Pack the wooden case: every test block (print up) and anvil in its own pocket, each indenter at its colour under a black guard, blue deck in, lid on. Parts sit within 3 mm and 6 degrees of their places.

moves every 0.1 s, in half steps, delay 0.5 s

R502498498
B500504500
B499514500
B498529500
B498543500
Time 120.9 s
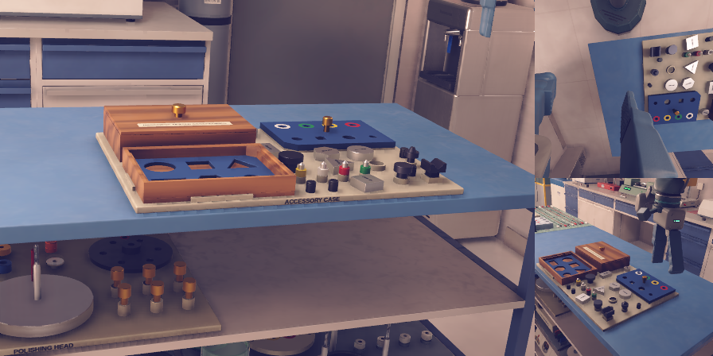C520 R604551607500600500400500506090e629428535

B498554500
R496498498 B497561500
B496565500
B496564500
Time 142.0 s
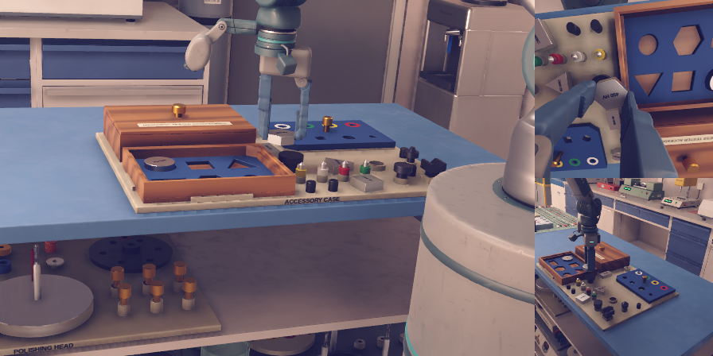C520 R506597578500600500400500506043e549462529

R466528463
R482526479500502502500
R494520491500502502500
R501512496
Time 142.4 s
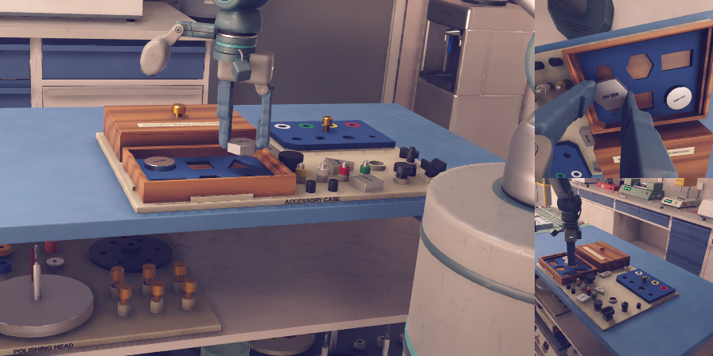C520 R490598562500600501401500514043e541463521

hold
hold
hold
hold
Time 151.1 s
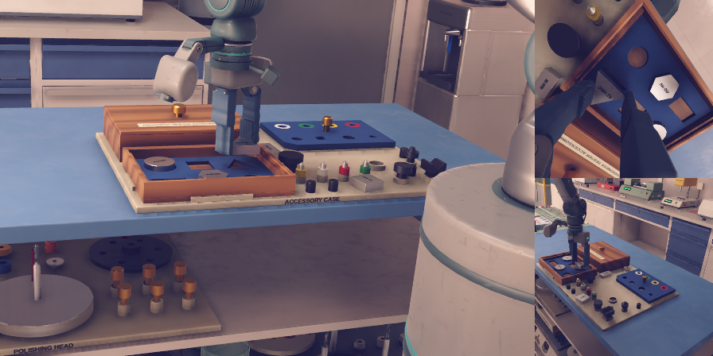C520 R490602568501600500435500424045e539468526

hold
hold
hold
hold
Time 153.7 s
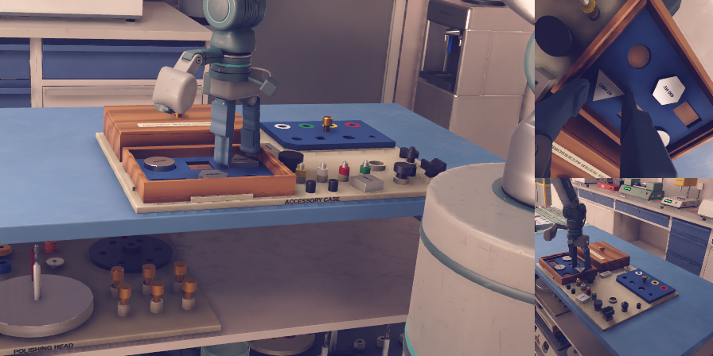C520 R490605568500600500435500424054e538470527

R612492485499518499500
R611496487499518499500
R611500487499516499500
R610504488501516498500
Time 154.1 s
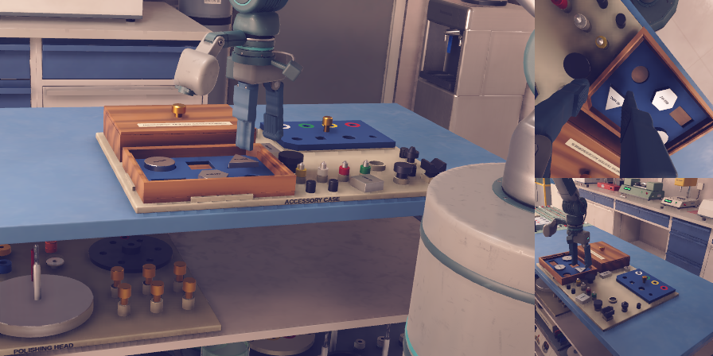C520 R501598567500600500431500428054e545462524

R601512488501516498500
R587522490501514498500
R562528492500510497500
R541530493
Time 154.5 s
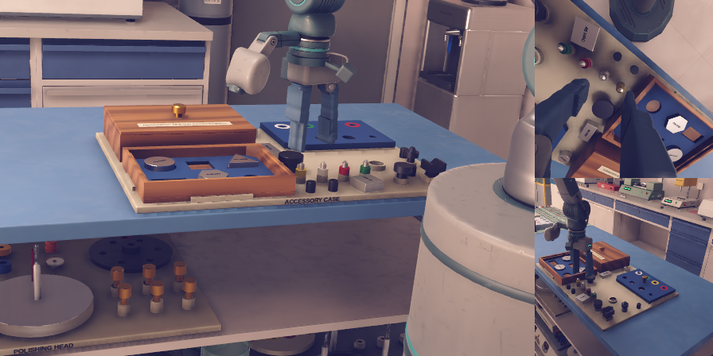C520 R523597565499600500422499437054e557455523

R519524496501502498500
R508518498
hold
R501502498500500500500
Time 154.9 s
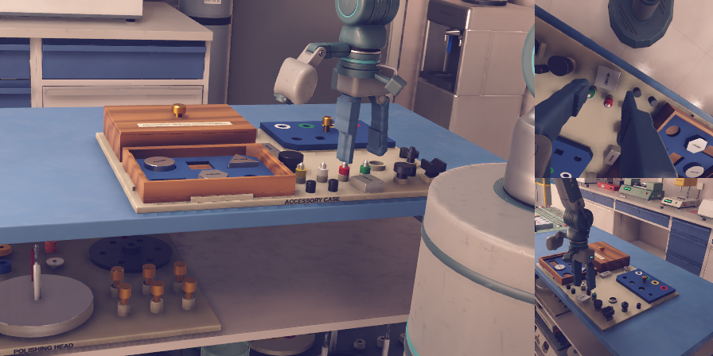C520 R540600563499600500417499444054e566452525

hold
hold
hold
hold
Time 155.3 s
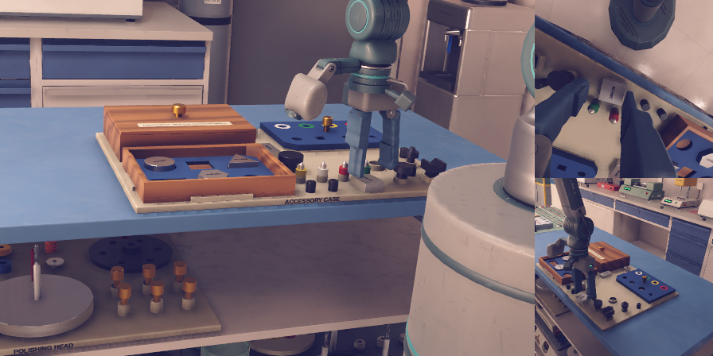C520 R546606562500600500416500446054e566454528

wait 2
R499500497
R498504496
R499516497
R501526498
R504522500
R504508500
R506500499
hold
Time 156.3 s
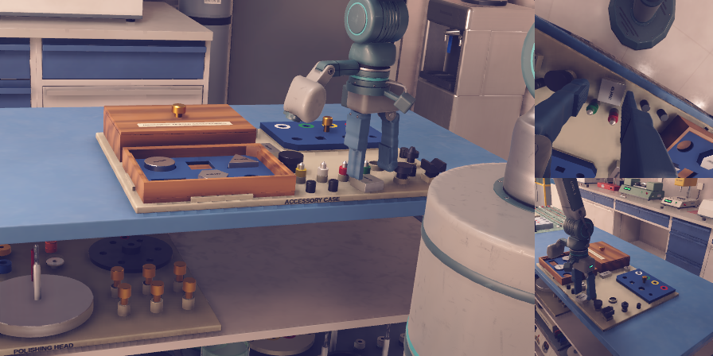C520 R545606562500600500416500446054e565455529

hold
hold
R501496498500498500475
hold
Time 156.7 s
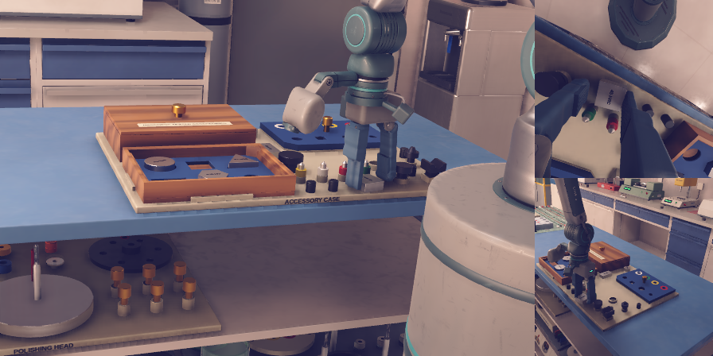C520 R545611562500600500416500446054e563457532

R501498498500500500500
R501498498
hold
hold
R501494498
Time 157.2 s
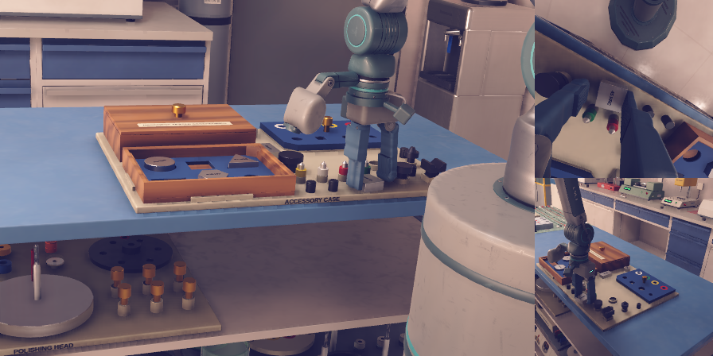C520 R546611562500600500416500446054e563458532

R501486498
R501474498
R502466497
R497458498
R486452500500502500500
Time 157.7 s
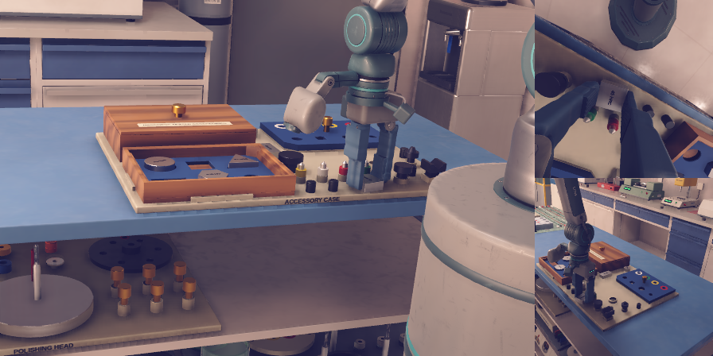C520 R546610562500600500416500446039e563457532

R463454502500504500500
R438462501500506500500
R414474503500506500500
R396484505500508500500
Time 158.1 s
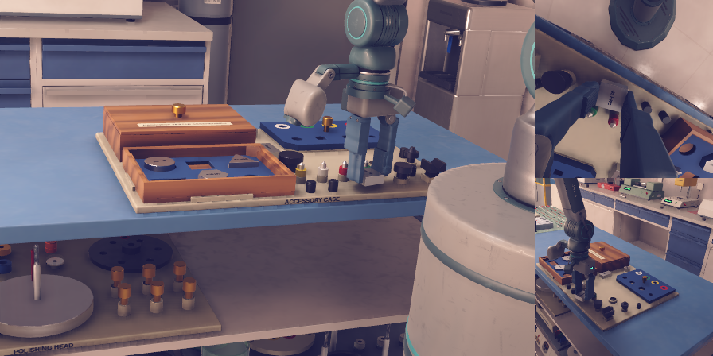C520 R546607562500600500416500446039e565455530

R390492505499510502500
R387494505501512503500
R386496504501510503500
R385496504501510503500
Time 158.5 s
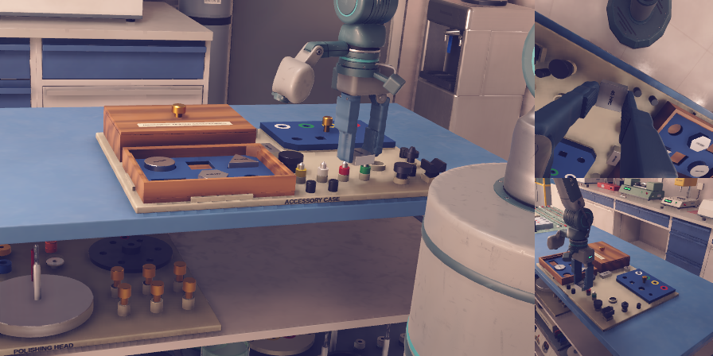C520 R539599563500600500414500448039e565452524

R386498506499510502500
R387500506501512503500
R393508505501510503500
R403516503501508503500
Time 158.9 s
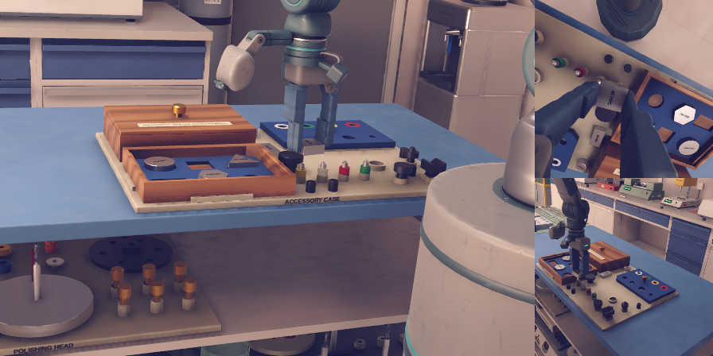C520 R517597564501600499411500454039e554456523

R425524505499506502500
R449528504
R474526501501504503500
R492520499
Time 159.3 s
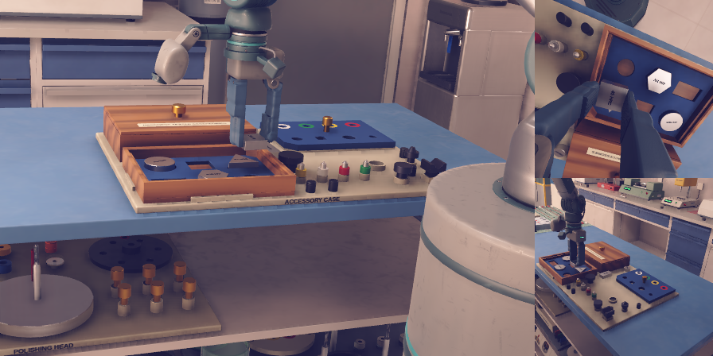C520 R493597566501600499408500461039e543463523

R501510498502500501500
hold
R503498499
hold
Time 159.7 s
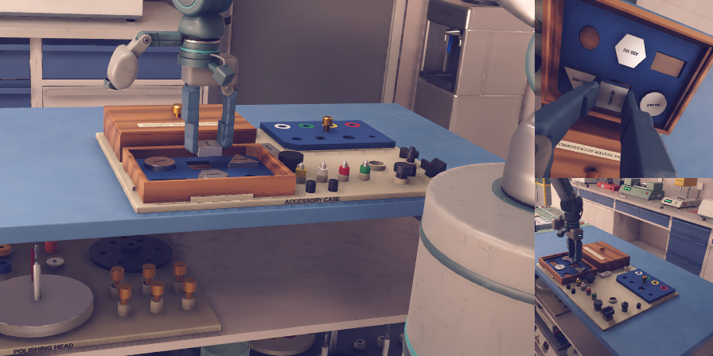C520 R477602567501600499406500466039e533473525

hold
hold
hold
hold
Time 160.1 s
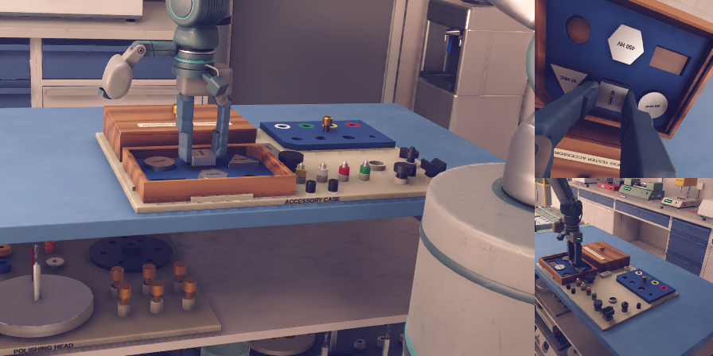C520 R476606567500600500406500466039e531475526

R501498498
hold
R501504498
R503508499500502500500
R503506499
R503498499500500500500
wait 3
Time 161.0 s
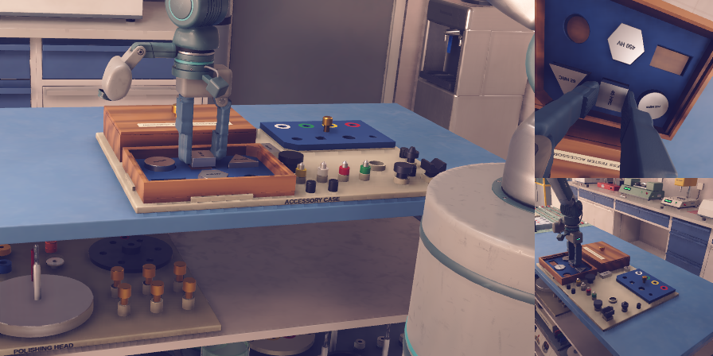C520 R476606567500600500406500466039e531476526

R501496498500500500510
hold
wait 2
R501490498
R497476497
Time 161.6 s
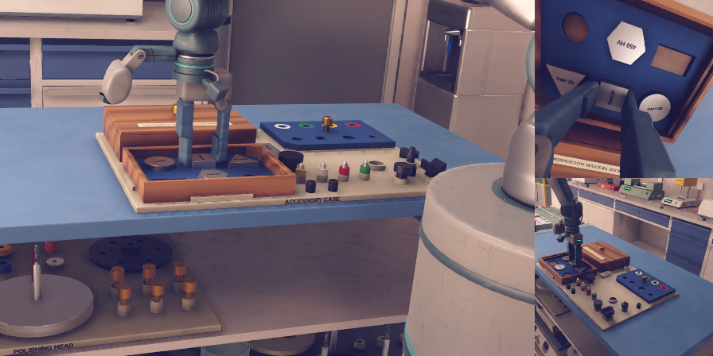C520 R476608567500600500406500467039e530476526

R497460501500496500500
R505450510500490500500
R517448530500480500500
R526450549500466500500
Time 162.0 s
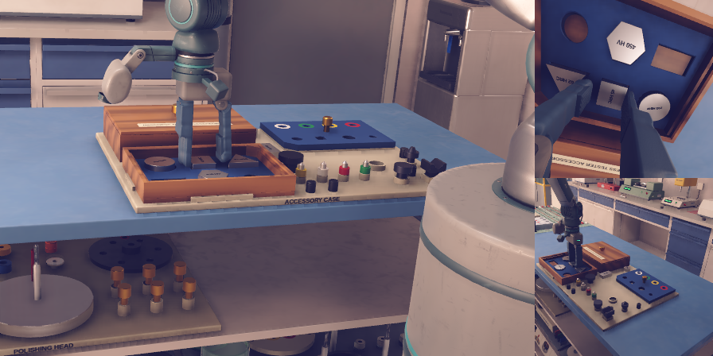C520 R476607567500600499406500467049e530476526

R535458570500450500500
R541464582500440500500
R544470591500436500500
R544474591501434498500
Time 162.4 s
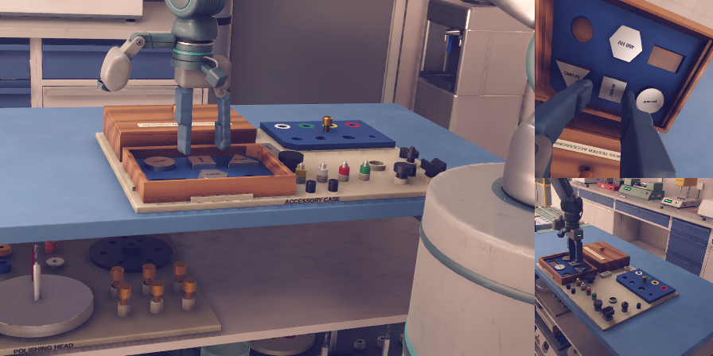C520 R475601568500600500407500464049e532473525

R544480591501434499500
R545486592502434499500
R545492592501434502500
R545496592503434501500
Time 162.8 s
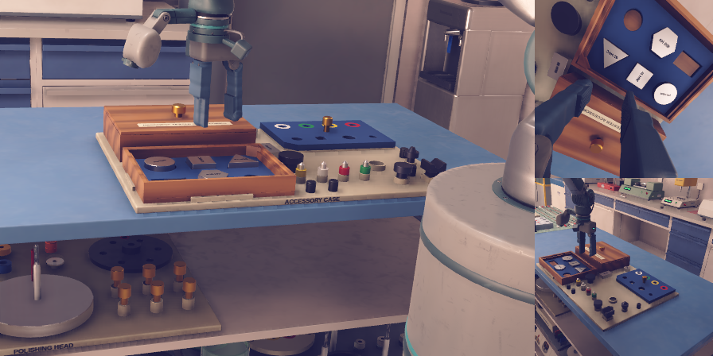C520 R481593581500600499423499437049e538471530

R543500585502438499500
R539504576502444498500
R531512562502456500500
R521522540502470500500
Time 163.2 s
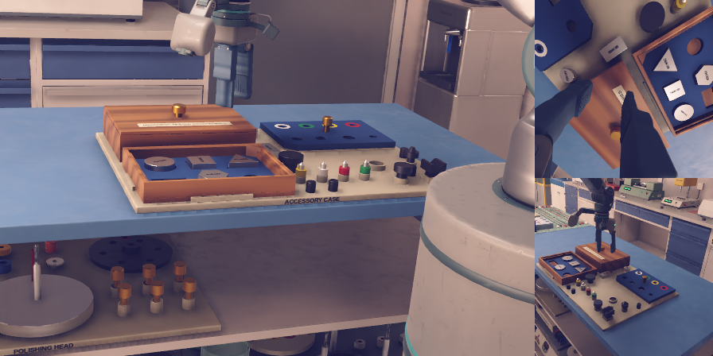C520 R490589600500600499459499409049e543475538

R512532521502484500500
R505540507
R502548500
R503550496
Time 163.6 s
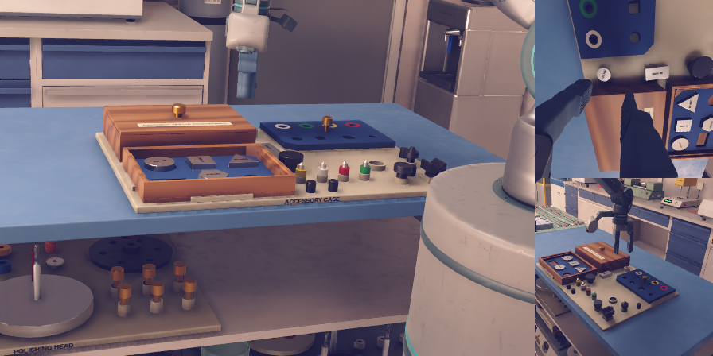C520 R498589618500600499502499400049e547482548

R503544496
R502528498
R502514498
hold
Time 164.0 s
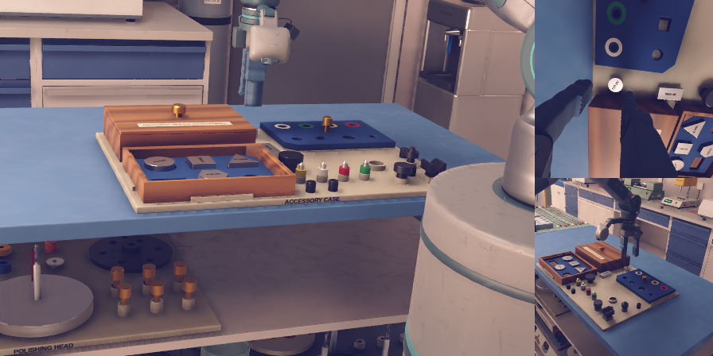C520 R501596624500600500517500401049e547489552

hold
hold
hold
hold
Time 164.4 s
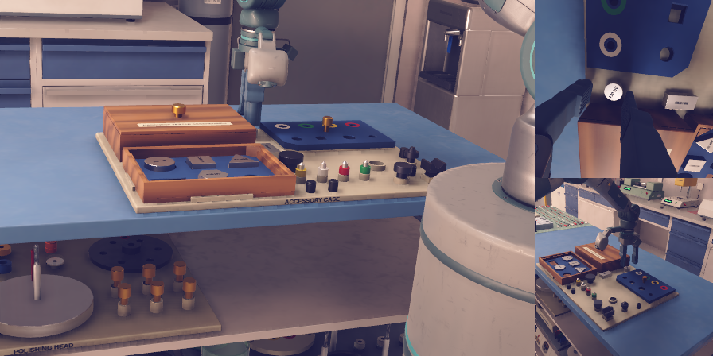C520 R501605624500600500516500401049e546493554

hold
R501500496500498500500
R501504496
R501516496
R502524498
R502520500
R502508502
hold
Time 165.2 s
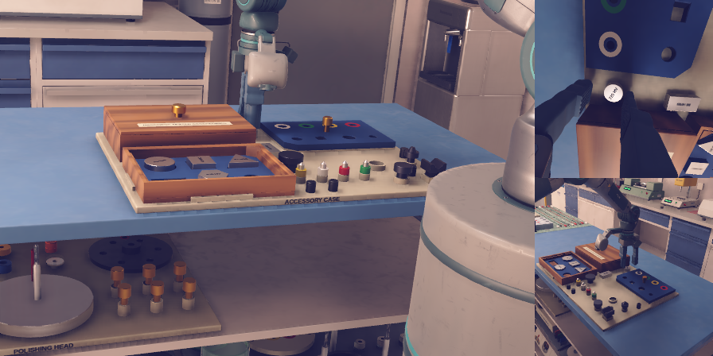C520 R501606624500600500517500401049e546494554

R502498498
hold
hold
R502496498500500500472
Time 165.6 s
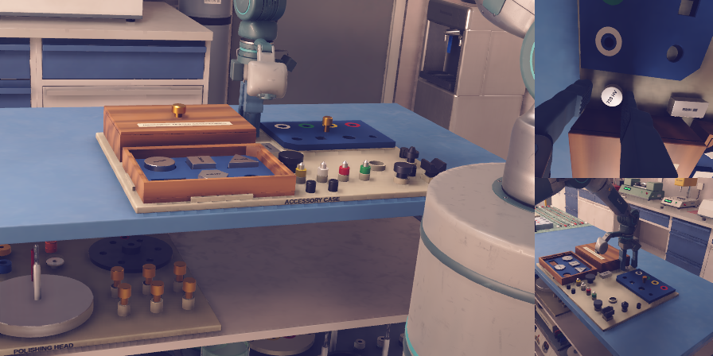C520 R501610624500600500517500402049e545496555

hold
hold
hold
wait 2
R501492496
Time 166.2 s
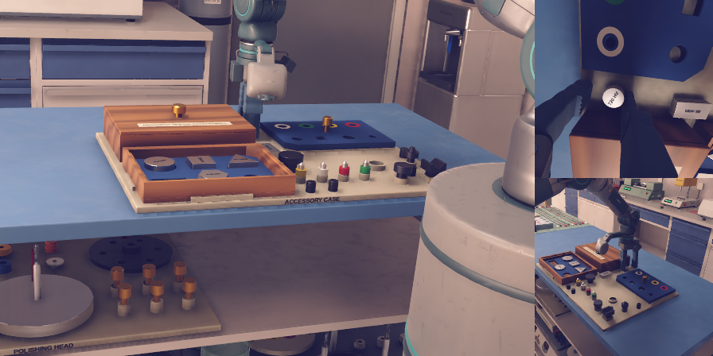C520 R501611625500600500517500402049e545497556

R501480496
R500466498
R502454498
R502448498
R502446498
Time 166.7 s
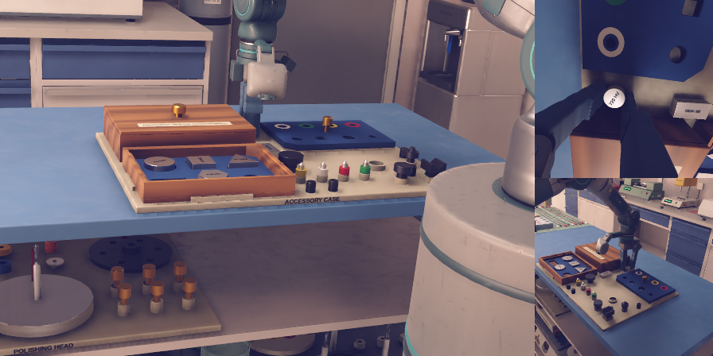C520 R501610625500600500517500402030e545497556

R501448492
R503454480
R503464458500498500500
R506476432500494500500
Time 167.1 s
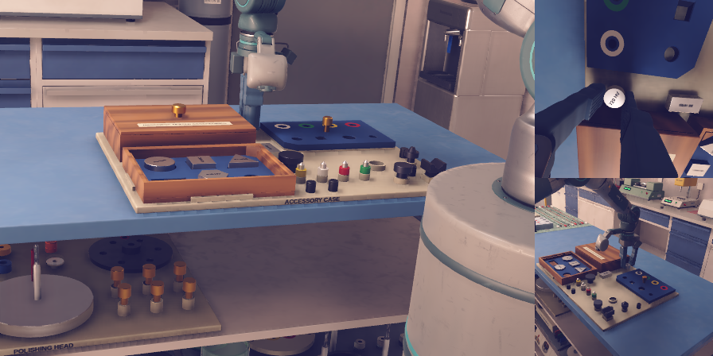C520 R501605625500600500517500402030e546494554

R504488409500492500500
R507494391500492500500
R506496383498494500500
R507496379498492500500
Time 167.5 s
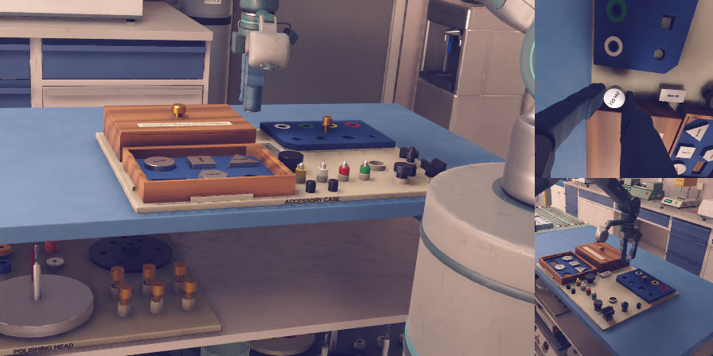C520 R501596623500600500517500401030e547488552

R506498380498492500500
R507502380498492500500
R507508380498492499500
R509516380498492499500
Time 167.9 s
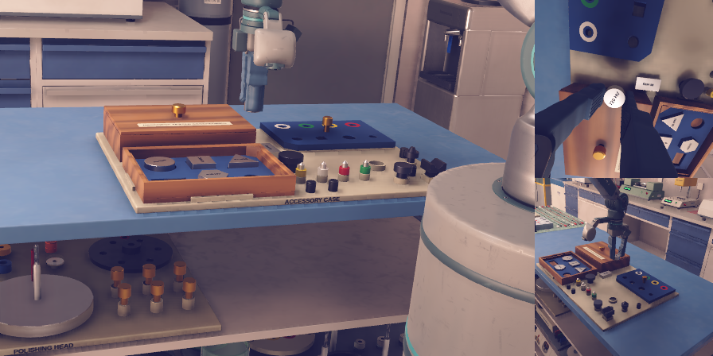C520 R501593607500600501522501402030e548475542

R507524385498492499500
R507530397498494499500
R505532420498494499500
R504530444
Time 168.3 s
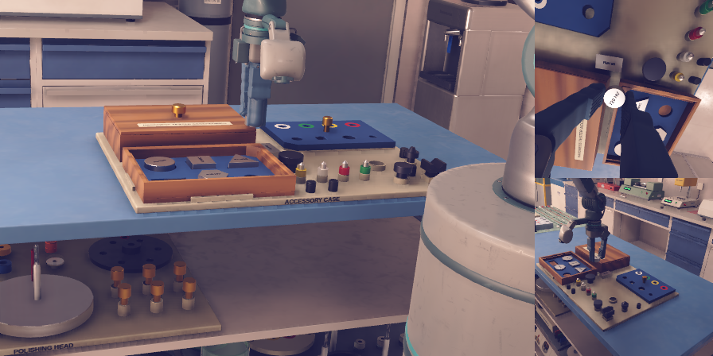C520 R502594583500600501527501404030e548464530

R504526470
R503520486
R501512496
hold
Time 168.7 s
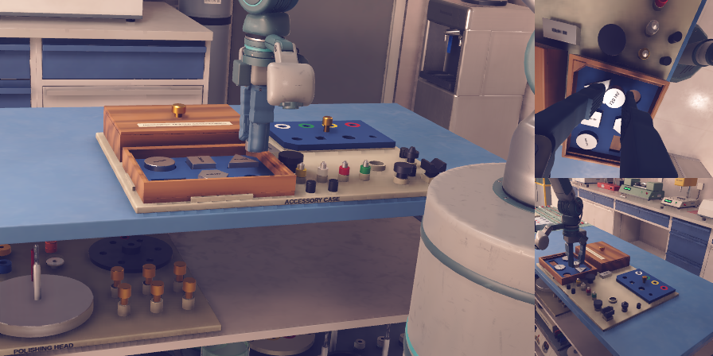C520 R503599560500600501532500405030e547459521

hold
hold
hold
hold
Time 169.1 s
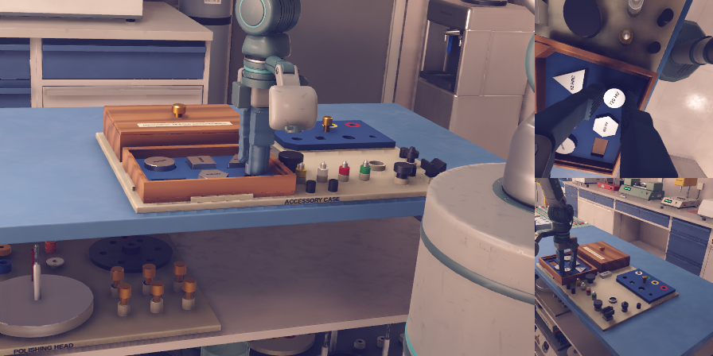C520 R504605553501600500533499406030e544461520

hold
R503498499501498503500
R503500499
R503506499
R501510498
R501508498
hold
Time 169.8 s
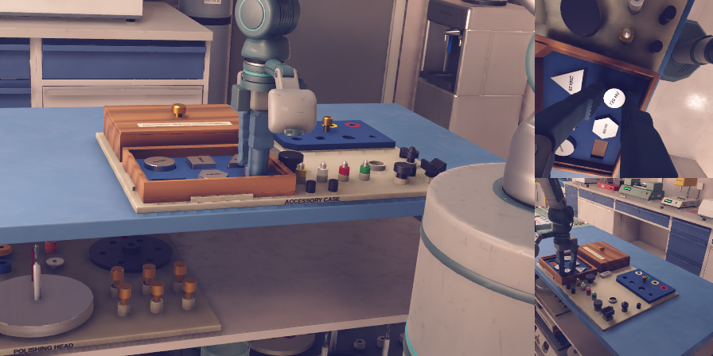C520 R504606553501600500533499406030e543461520

hold
R503496499502500501511
hold
hold
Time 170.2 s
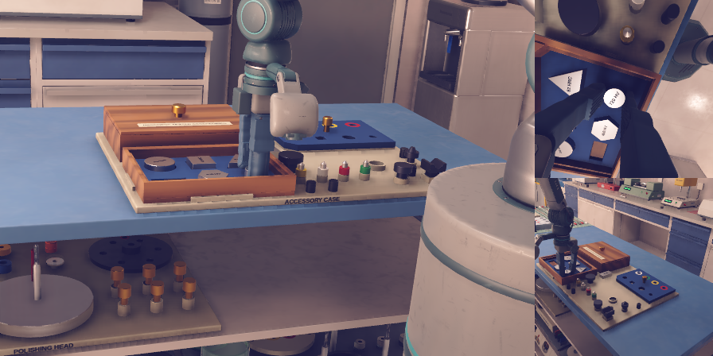C520 R504607553500600500534500406030e543462521

hold
R501498498
hold
R501494496
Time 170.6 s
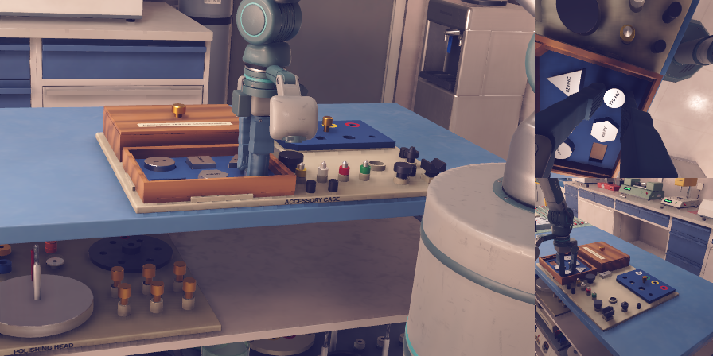C520 R504608553500600501534501406030e542462521

R505486493
R505472498
R507458509
R508454531
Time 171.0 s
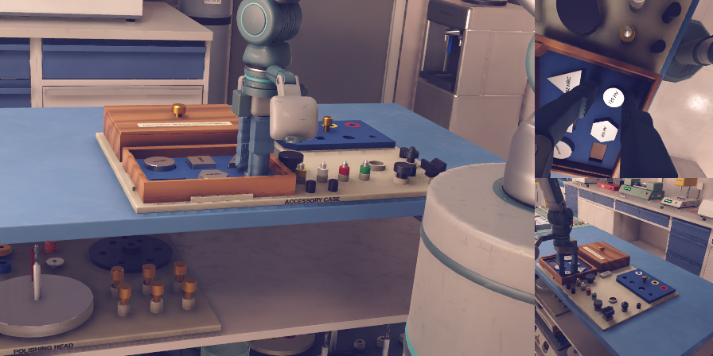C520 R504608553500600501534501406041e542462521

R513458552498498499500
R516466574
R521474589500498500500
R524484596
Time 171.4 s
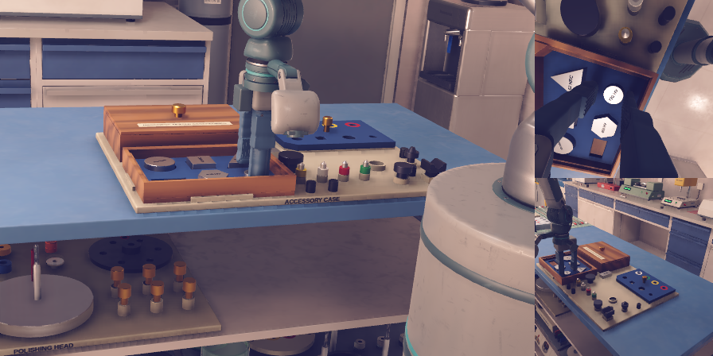C520 R504604553499600501534501406041e544460520

R523492598501496498500
R522498594
R519500583503496499500
R515506564
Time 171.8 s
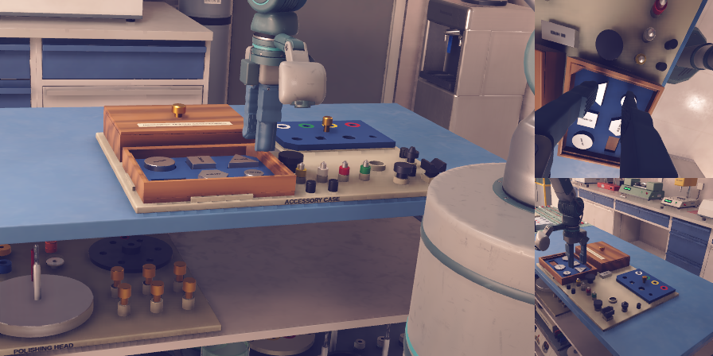C520 R506597565500600500535500406041e549458522

R511512543
R506524522
R505538509
R502540501
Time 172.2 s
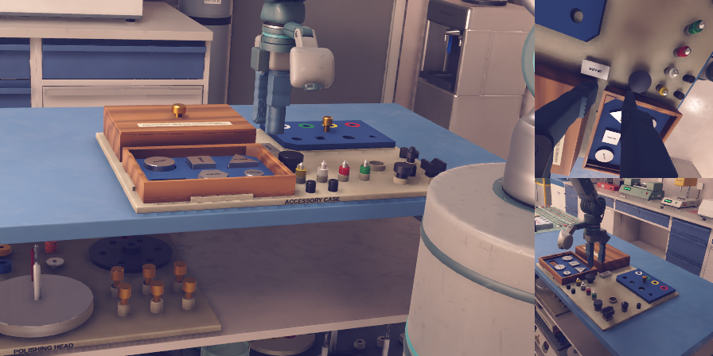C520 R511596584500600499537499407041e552463531

R501530498
R502514496
hold
hold
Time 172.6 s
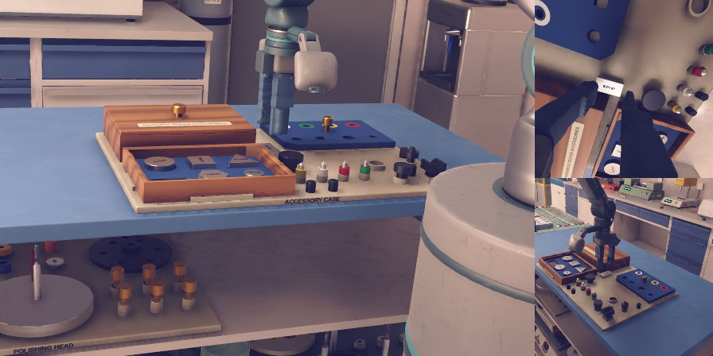C520 R512600592500600500538500407041e552467537

hold
hold
R501498498
hold
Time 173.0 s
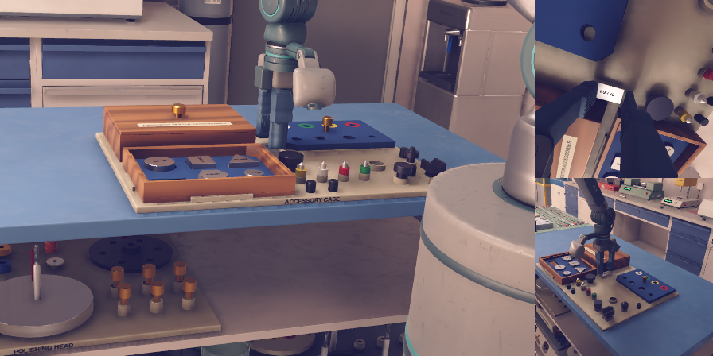C520 R512606592500600500538500407041e550471540

hold
hold
R503496499500500500526
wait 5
R501500498
R501502498500498500500
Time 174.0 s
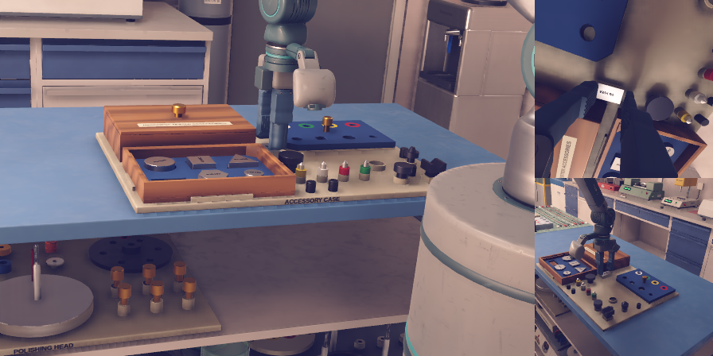C520 R512606593500600500538500407044e550471540

R503512497
R503524497
R503526499
R499516502
hold
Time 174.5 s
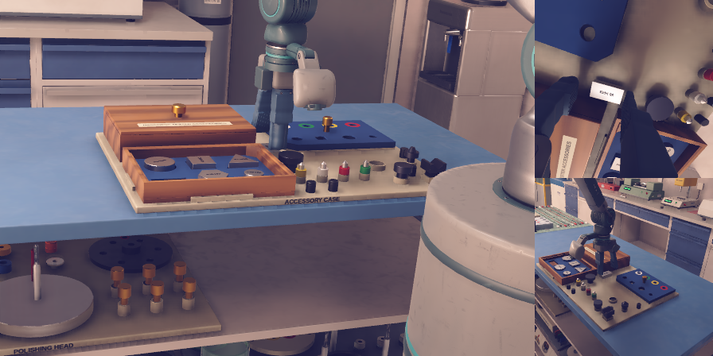C520 R512606593500600500538500407067e550471540

hold
R503496499
hold
hold
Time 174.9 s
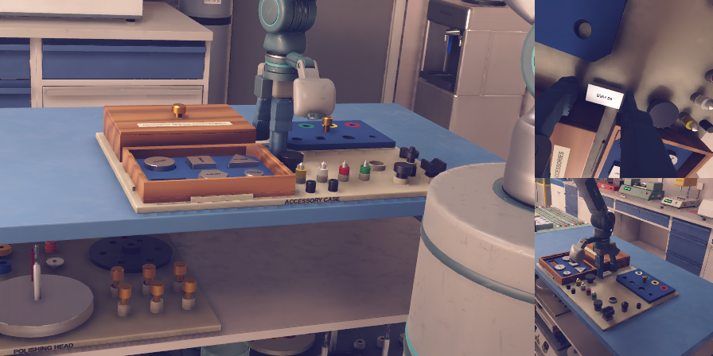C520 R513610593501600500539500408067e549474542

R501498498500500500476
hold
hold
hold
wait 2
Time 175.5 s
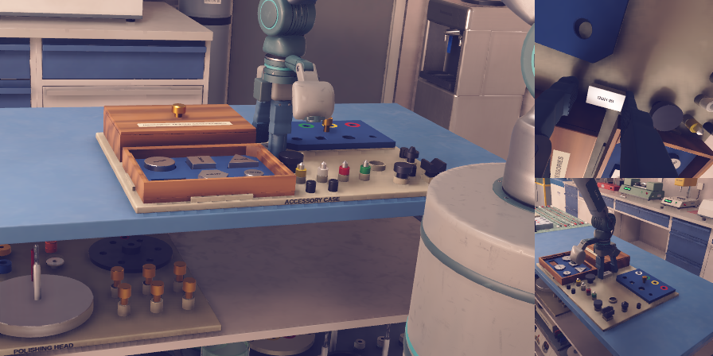C520 R512611593500600500539500408067e549474542

R501494498
R502484496
R503468497
R510456498501492503500
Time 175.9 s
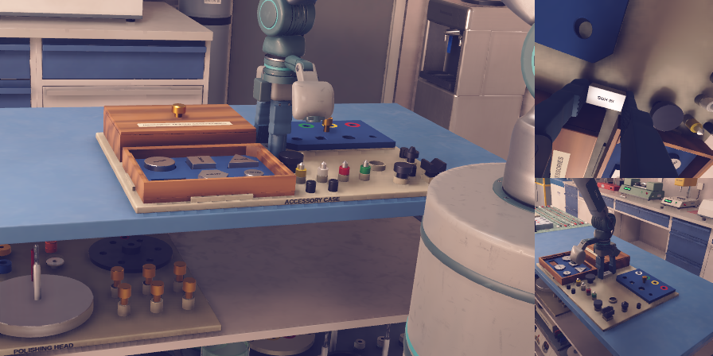C520 R512611593501600500539500408053e549474542

R518450499499484502500
R530454500500468500500
R542464500501452498500
R556476499500438500500
R565486501500432500500
